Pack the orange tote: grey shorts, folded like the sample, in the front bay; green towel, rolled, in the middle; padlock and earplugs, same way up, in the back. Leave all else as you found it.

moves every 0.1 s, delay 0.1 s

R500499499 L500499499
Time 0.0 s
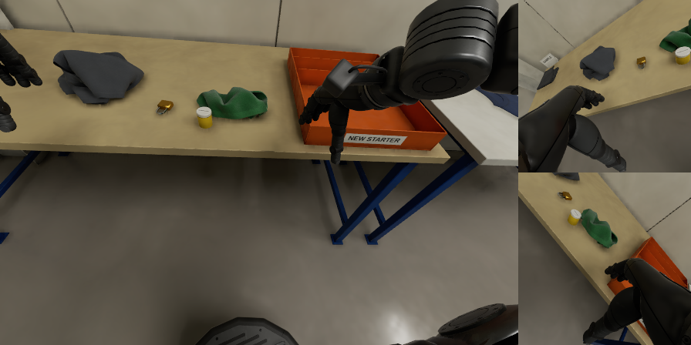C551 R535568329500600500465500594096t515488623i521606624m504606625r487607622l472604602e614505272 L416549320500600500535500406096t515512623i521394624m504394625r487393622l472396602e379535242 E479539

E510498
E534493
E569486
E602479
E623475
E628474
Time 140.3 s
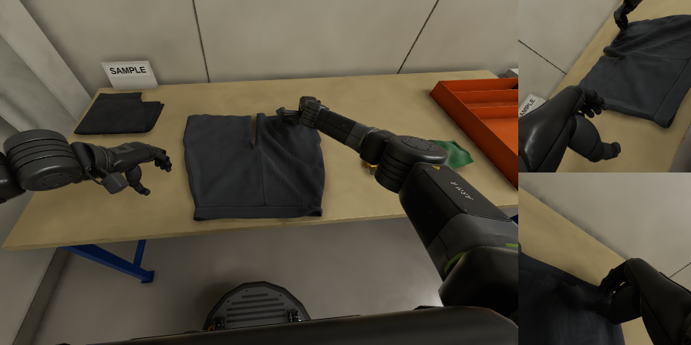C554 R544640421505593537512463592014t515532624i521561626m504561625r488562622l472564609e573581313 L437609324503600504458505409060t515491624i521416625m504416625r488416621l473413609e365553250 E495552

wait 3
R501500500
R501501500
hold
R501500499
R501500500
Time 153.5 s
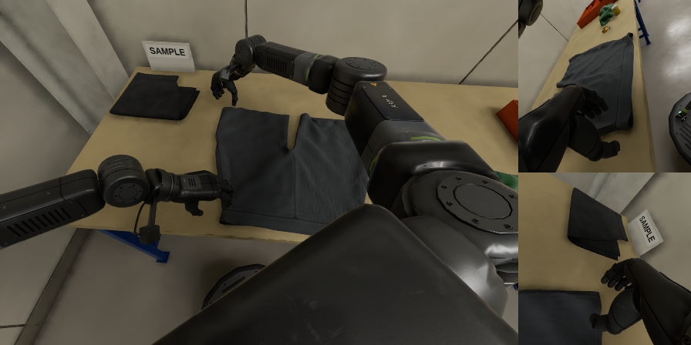C558 R472627409499600500416500554056t515512624i521582626m504583625r488583622l472585609e550567344 L474627304508600503407508465056t515488624i521418626m504418625r488417621l473415609e384565251 E468556

R497501501 L510502501
hold
L500499499500500500500
hold
hold
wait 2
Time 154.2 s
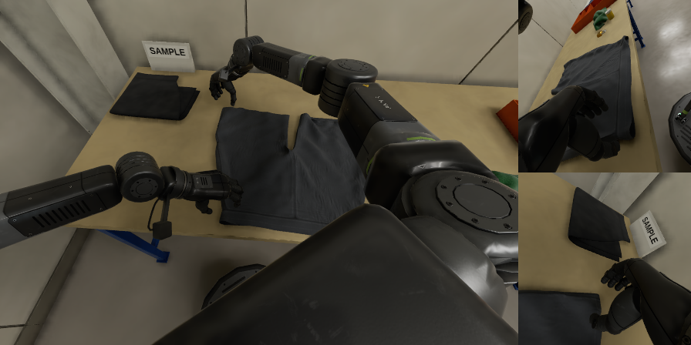C558 R471628410500600500415500553056t515512624i521582626m504583625r488583622l472585609e546568344 L478628305508600503405509469056t515488624i521418626m504418625r488417621l473415609e388567255 E468556

R499498498 L499499498
hold
L499499498
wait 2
R499502498 L500503499
R499507498500499499500 L500508499500501500500
R499513498499498498500 L501514499500503500500
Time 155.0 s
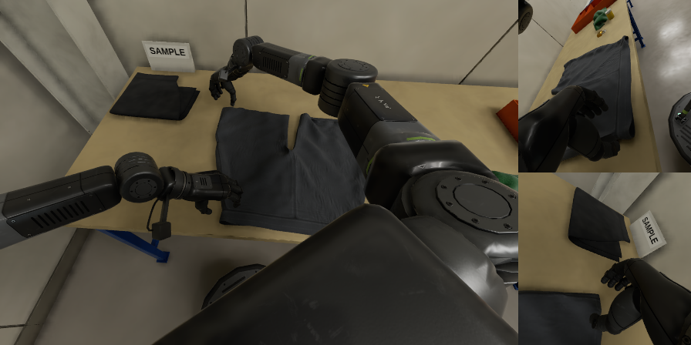C558 R471628410500600500415500553056t515512624i521582626m504583625r488583622l472585609e545568344 L478628305508600503405509469056t515488624i521418626m504418625r488417621l473415609e388567255 E468556

R498517498499497498500 L501517499500503500500
R499519498499497498500 L500519500500503501500
R499519498499497498500 L500519500500503501500
R499515498500497498500 L501515500500503501500
R499510498500498499500 L501511499e504504503
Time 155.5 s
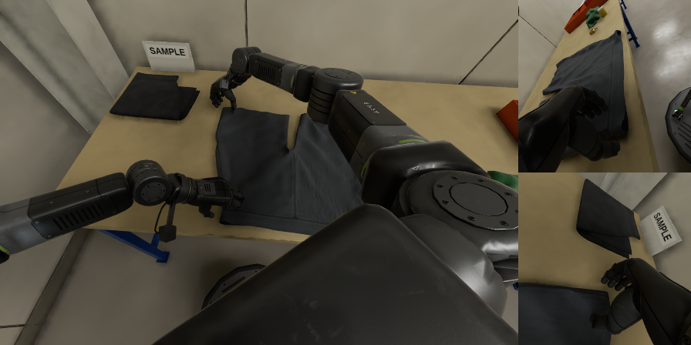C558 R470637410503600498413504549056t515512624i521582626m504583625r488583622l472585609e539572342 L478637305507600502404508474056t515488624i521418626m504418625r488417621l473415609e390572256 E468556

R499504499 L500505499500501500500
hold
hold
hold
R501499498 L500500498
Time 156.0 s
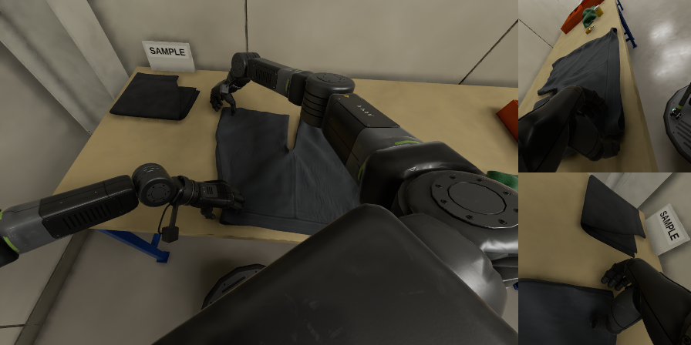C558 R470641409504600498412505547056t515512624i521582626m504583625r488583622l472585609e537574342 L479640305507600501403507476056t515488624i521418626m504418625r488417621l473415609e391574256 E468556

R501500498 L500501498
R500502498 L500502499
R500502499 L500502499
R500502499 L500502499
R500502498 L500502499
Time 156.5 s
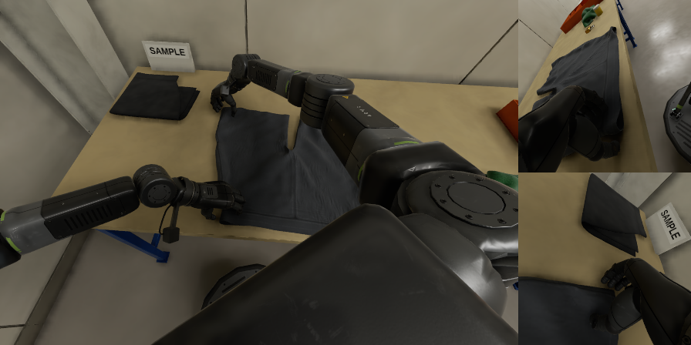C558 R470642409504600498412505547056t515512624i521582626m504583625r488583622l472585609e537574341 L479642305507600502403507476056t515488624i521418626m504418625r488417621l473415609e391574256 E468556

R499502498 L500502499
R500503498i500501500 L500503498
hold
L500502499
hold
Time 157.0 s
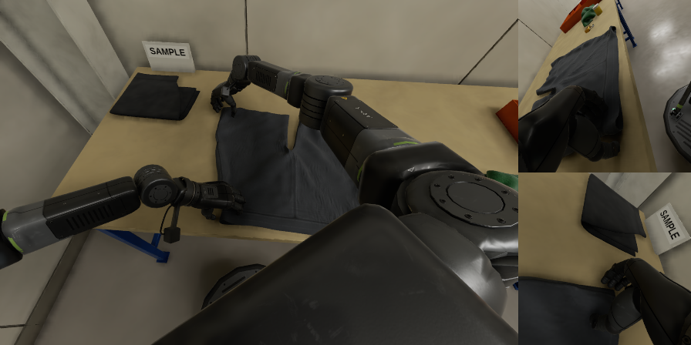C558 R470642410503600498412504547055t515512624i521581625m504582625r488583622l472585609e536575342 L479642305507600502403507476056t515489624i521418625m504418625r488417621l473415609e391575257 E468556

Ri500502500
Lt499500500
hold
Ri500503500
Rt500503500i500498500m500498500r500497500l500496500 Lt499497500i500503500m500503500r500503500l500502500
Rt500505500i500495500m500495500r500495500l500494500 Lt500495500i500505500m500505500r500505500l500504500
Li500505500l500504500
Rt500505500i500495500m500495500r500495500l500494500 Lt500495500i500505500m500505500r500505500l500504500
Rt500504500m500495500r500495500l500494500 Lt499495500i500505500m500505500r500505500l500504500
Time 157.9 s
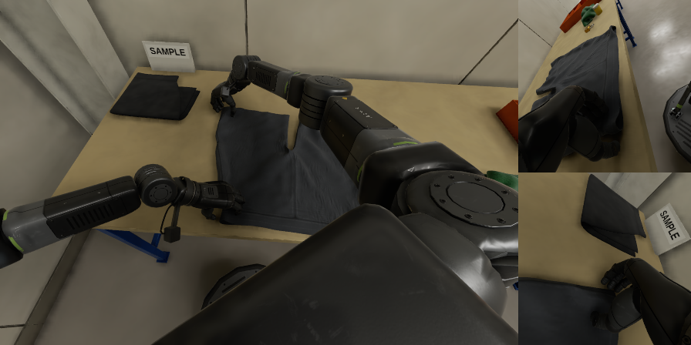C558 R470642410503600498412504548048t515515624i521580625m504578625r488579622l472579609e536575341 L479642306507600501403507476051t516488624i521423626m504422625r488422621l473419609e392574257 E468556

Rt500504500i500495500m500495500r500495500l500494500 Li500505500m500505500r500505500l500504500
Rt500504500m500495500r500494500l500494500 Lt499499500i500506500m500505500r500505500l500504500
Rt500504500m500495500r500494500l500495500 Li500506500m500505500r500505500l500504500
R502503498t500504500i500495500m500496500r500494500l500495500 Li500506500m500505500r500505500l500505500
Rt500504500m500496500r500494500l500495500 Lt500499500i500506500m500505500r500505500l500505500
